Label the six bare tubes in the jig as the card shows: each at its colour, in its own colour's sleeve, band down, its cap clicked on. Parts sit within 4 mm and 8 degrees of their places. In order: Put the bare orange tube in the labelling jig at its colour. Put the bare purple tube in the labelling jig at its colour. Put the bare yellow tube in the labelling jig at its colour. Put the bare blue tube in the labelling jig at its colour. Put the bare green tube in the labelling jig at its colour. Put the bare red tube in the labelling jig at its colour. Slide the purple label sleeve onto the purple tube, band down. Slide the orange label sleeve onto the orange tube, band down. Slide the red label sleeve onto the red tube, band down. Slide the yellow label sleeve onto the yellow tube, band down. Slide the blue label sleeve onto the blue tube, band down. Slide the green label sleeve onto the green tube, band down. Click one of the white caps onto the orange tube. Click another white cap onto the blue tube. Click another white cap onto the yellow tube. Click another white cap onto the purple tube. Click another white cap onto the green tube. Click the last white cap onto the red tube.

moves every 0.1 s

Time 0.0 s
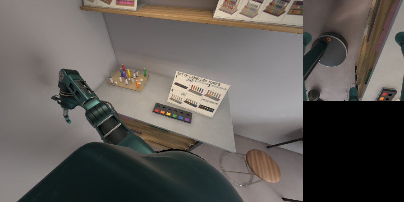C553 R391635332500600500563500578148t500416653i573542653m427542653e448589299 E538553

hold
R504503506502499501500t500506500i495497500m505497500
R510509516504497502500t500512500i490494500m510494500
R520516528507495503500t500511500i490494500m510494500
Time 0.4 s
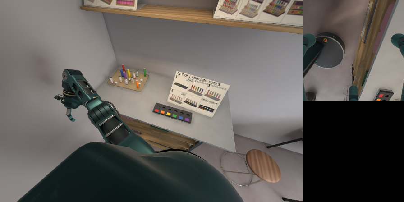C553 R393637335499600503562499579139t500422653i567539653m433539653e450590300 E538553

R528521539509494504500t500509500i491495500m509495500
R536524545512492505500t500506500i491495500m509495500
R540524547513491505500t500505500i491495500m509495500
R543523546513490504500t500505500i491495500m509495500
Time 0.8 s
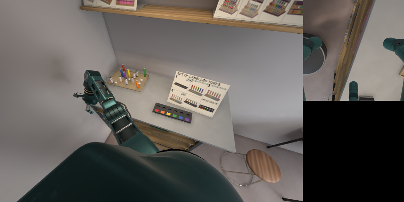C553 R409647355490598520552488585112t500433653i554531653m446531653e460598304 E538553

R545521544514490504500t500507500i491495500m509495500
R548520541514490503500t500508500i491495500m509495500
R551519538514489502500t500508500i490494500m510494500
R554517536514489502500t500508500i490494500m510494500
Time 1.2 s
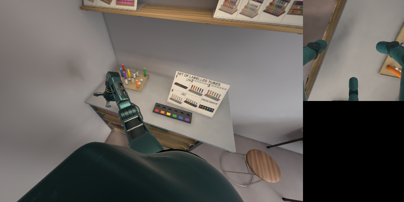C553 R429655372482591536539473588089t500443653i543525653m457525653e473606307 E538553

R557516533514488501500t500508500i490494500m510494500
R559515529514488500500t500508500i489494500m511494500
R561513525514487499500t500509500i489494500m511494500
R563511521514487498500t500512500i495497500m505497500
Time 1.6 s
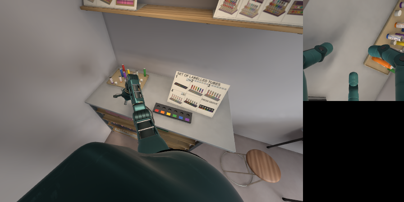C553 R454661384474583549523456587062t500453653i531518653m469518653e487613307 E538553

R564509517513487497500t500512500i495497500m505497500
R565508512512487496500t500513500
R566507507512486496500t500503499i493496498m507496498
R567506502512486495500t500510496i484491494m516491494
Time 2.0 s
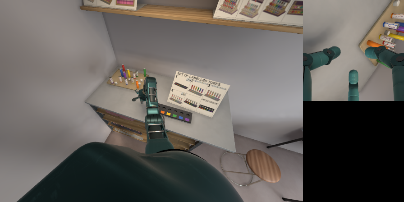C553 R481664388467575558504440580046t500465652i526515652m475515652e501620304 E538553

R567505498511487494500t500502499i498499499m502499499
R567504493510487493500t500508498i495497498m505497498
R566503488509486492500t500499502i508505503m492505503
R565502484508486491500
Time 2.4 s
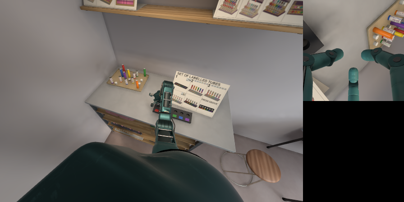C553 R509666384462570561483430570038t500471651i523513651m477513651e514625299 E538553

R564501481507487490500
R562500477506488490500
R561499473505488490500
R559499469504488489500
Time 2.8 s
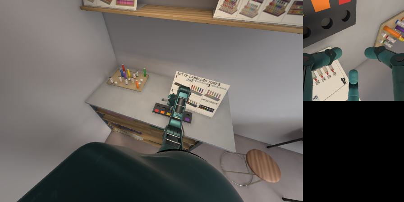C553 R534665374461570560461429559045t500469652i527515652m473515652e525629292 E538553

R558498467503488489500
R556498464501488488500
R554497462500489488500
R552496460499490488500
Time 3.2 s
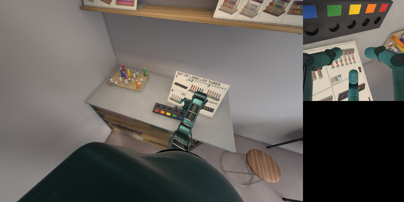C553 R558664358464576555441436549045t500469652i527515652m473515652e533631284 E538553

R550496458498490489500
R548495455497490489500
R546494453497491488500
R545493451496492488500
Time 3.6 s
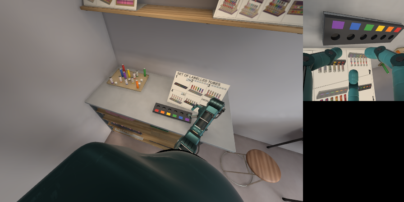C553 R577662339470583547425449543045t500469652i527515652m473515652e539632277 E538553

R542492450494492489500
R540491449493492489500
R538491447492493490500
R536490445492494490500
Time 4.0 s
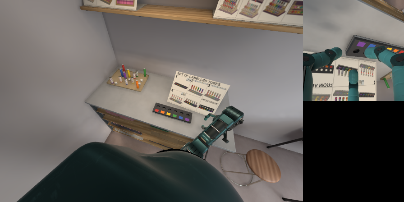C553 R594659317478591536415465538045t500469652i527515652m473515652e544633270 E538553

R533488444491494490500
R530487444490494490500
R528485443489495491500
R526484442489496492500
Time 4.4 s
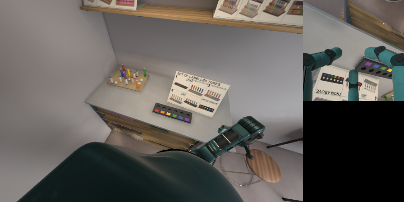C553 R607653292489597521408482535045t500469652i527515652m473515652e549633264 E538553

R523483441488497492500
R519483444488497493500
R516484449489498494500
R512486458491498495500
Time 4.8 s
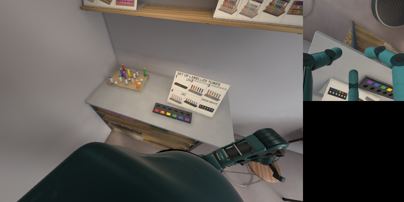C553 R614647269497600505406496534045t500469652i527515652m473515652e552632257 E538553

R508489468493499496500
R504493481495499498500
hold
hold
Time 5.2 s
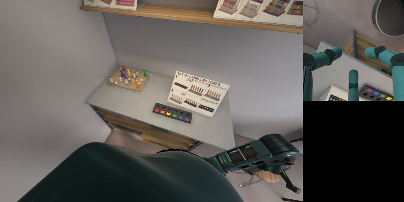C553 R616644262500600500405500532045t500469652i527515652m473515652e553632255 E538553

hold
R500500500
hold
B500500502
B500500506
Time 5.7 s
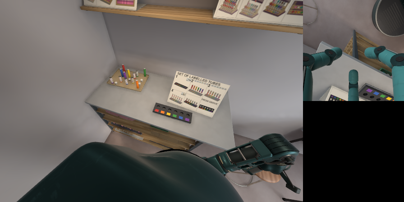C553 R616644262500600500405500532045t500469652i527515652m473515652e553632255 E538553

B500500512
B500500519
B500500526
R499500501 B500500532
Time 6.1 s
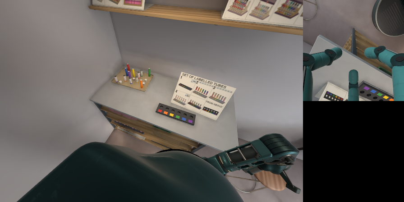C553 R616644262500600500405500532045t500469652i527515652m473515652e554632254 E538553

B500500538
B500500544
R500500501 B500500549
B500500554
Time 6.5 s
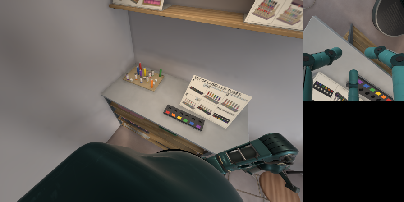C553 R616644263500600500405500532045t500469652i527515652m473515652e554632254 E538553

B500500559
B500500564
B500500568
B500500573
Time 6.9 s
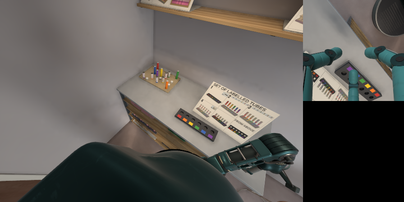C553 R616644263500600500405500532045t500469652i527515652m473515652e554632254 E538553

B500500576
R499500501 B500500579
B500500582
B500500585
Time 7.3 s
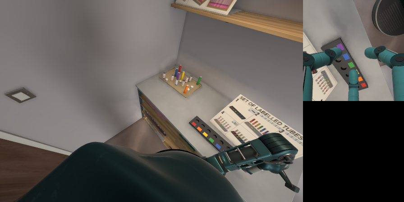C553 R616644263500600500405500532045t500469652i527515652m473515652e554632253 E538553

B500500587
B500500588
B500500589
B500500590
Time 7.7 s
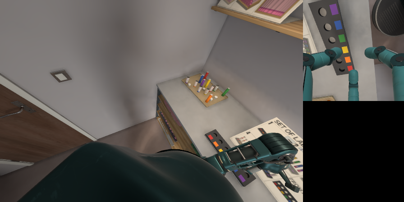C553 R616644263500600500405500532045t500469652i527515652m473515652e554632253 E538553

B500500590
R500499500 B500500590
B500500589
B500500588
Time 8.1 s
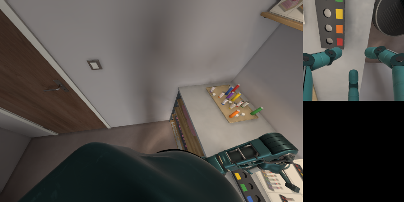C553 R616644263500600500405500532045t500469652i527515652m473515652e554632253 E538553

B500500586
B500500584
B500500581
B500500578
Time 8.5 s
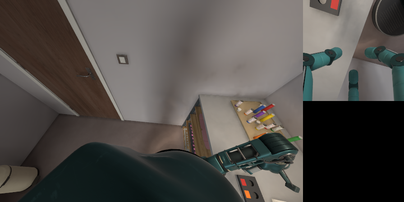C553 R616644263500600500405500532045t500469652i527515652m473515652e554632254 E538553

B500500575
B500500570
B500500566
B500500561
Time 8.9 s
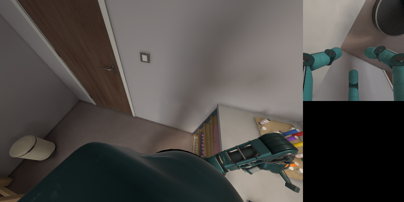C553 R616644263500600500405500532045t500469652i527515652m473515652e554632254 E538553

R500500499 B500500557
B500500552
B500500547
B500500540
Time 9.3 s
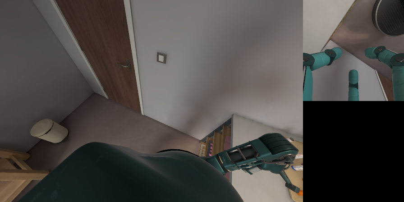C553 R616644263500600500405500532045t500469652i527515652m473515652e554632254 E538553

B500500534
R500500499 B500500528
B500500523
B500500516
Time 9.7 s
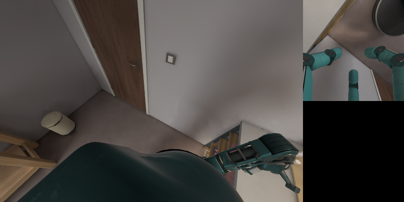C553 R616644263500600500405500532045t500469652i527515652m473515652e553632255 E538553

R501500499 B500500509
B501500503
B506500498
R500500500 B515500493
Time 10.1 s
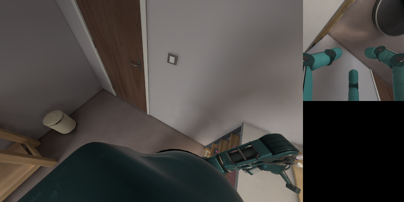C553 R616644263500600500405500532045t500469652i527515652m473515652e554632255 E538553

B525500488
B534500484
B542499481
B550499477
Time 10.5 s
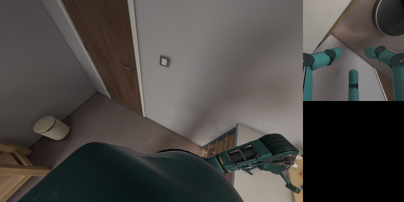C553 R616644262500600500405500532045t500469652i527515652m473515652e552632254 E538553

B557499475
B563498473
B567498470
B571498469
